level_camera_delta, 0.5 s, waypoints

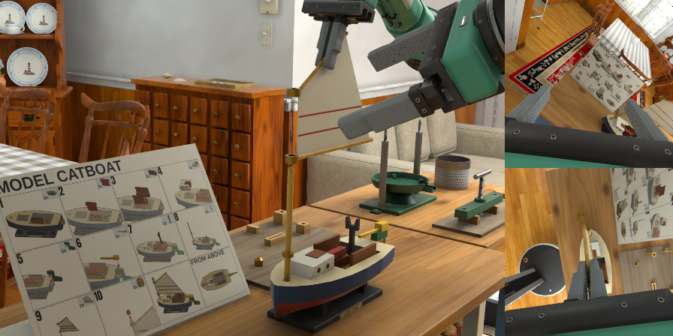R 120 90 1161, -22 94 -26, -76 0 65, 5. L 111 77 668, -75 43 51, 33 -42 84, 110. Camera 527, 0 23 97, 100 -2 0

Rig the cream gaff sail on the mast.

R500590500500499500495
